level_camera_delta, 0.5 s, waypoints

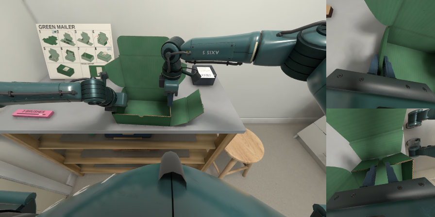R 30 352 377, -1 100 1, -6 1 -100, 28. L -192 389 393, 3 81 59, 100 0 -5, 14. Base. Head 3 47. Camera 434, 0 73 68, 100 0 0

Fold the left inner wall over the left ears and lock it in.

R501509500500501500502 L498504503499499502494 B500500500
